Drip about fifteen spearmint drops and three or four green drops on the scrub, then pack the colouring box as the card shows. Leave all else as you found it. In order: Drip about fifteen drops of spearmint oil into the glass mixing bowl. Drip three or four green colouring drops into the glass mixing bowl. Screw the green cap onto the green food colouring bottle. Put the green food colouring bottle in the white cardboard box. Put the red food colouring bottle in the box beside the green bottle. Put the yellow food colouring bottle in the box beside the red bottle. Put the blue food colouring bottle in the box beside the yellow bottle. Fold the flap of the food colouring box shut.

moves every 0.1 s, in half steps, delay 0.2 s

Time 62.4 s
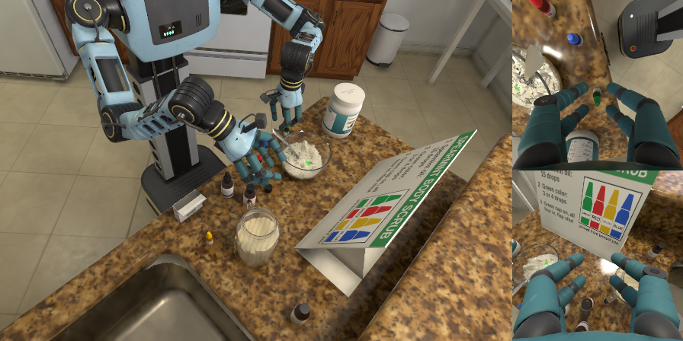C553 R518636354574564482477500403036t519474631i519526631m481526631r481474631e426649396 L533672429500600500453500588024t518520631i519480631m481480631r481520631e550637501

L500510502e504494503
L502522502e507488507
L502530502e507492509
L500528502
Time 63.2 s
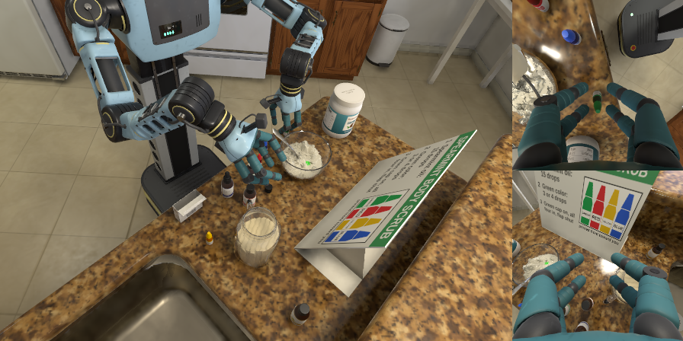C553 R518636353574564482477500403036t519474631i519526631m481526631r481474631e426649396 L533677429500600500453500588024t518520631i519480631m481480631r481520631e551636502

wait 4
L500498502
hold
hold
Lm500508499r500491499
Lm500512496r500488496
Lm500512496r500488496
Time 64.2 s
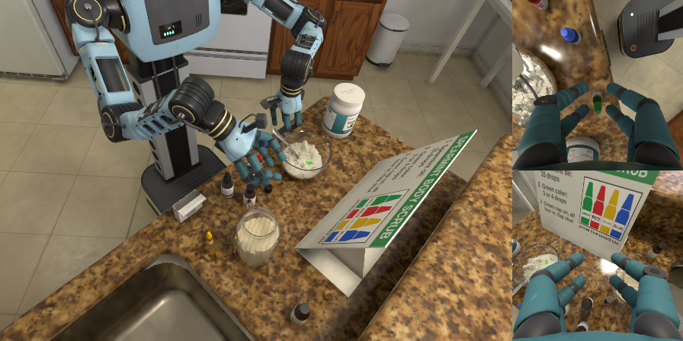C553 R518636353574564482477500403036t519474631i519526631m481526631r481474631e426649396 L533678429500600500453500588024t518520631i519480631m481480631r481520631e551636502

Lm500511496r500488496
Lm500511495r500489495
Lm500511495r500489495
hold
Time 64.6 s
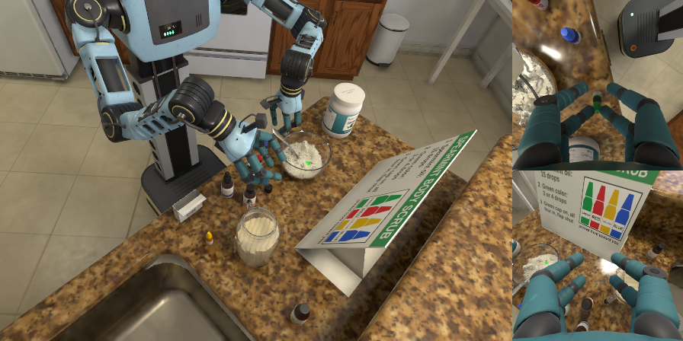C553 R518636353574564482477500403036t519474631i519526631m481526631r481474631e426649396 L533678429500600500453500588024t518520631i519480631m481492627r481507628e551636502

hold
hold
hold
hold
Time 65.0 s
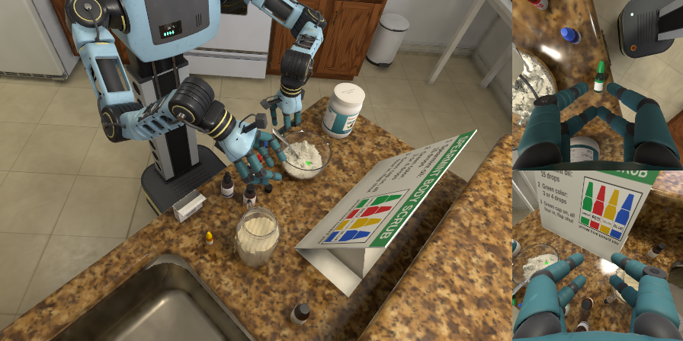C553 R518636353574564482477500403036t519474631i519526631m481526631r481474631e426649396 L533678429500600500453500588024t518520631i519480631m481493626r481506627e551636502

hold
hold
L497480504t500503500i500498500m500484505r500517504
L493464503496504497500e509476497
L477458506485516492500i500498500e516468513
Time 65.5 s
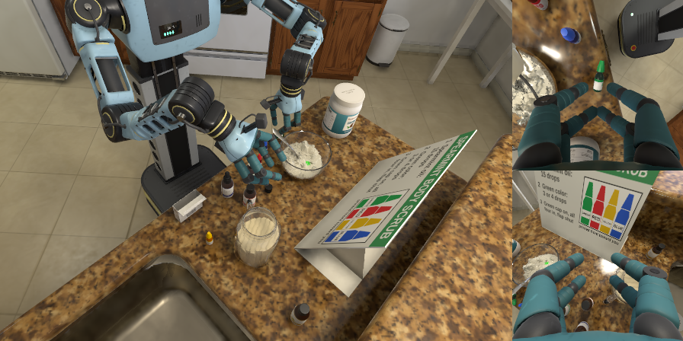C553 R518636353574564482477500403036t519474631i519526631m481526631r481474631e426649396 L533678429500600500453500588024t518520631i519480631m481493626r481506627e551636502

L460466510474530486500
L447490512468538485500
L448510510470536485500
L461526504479526491500
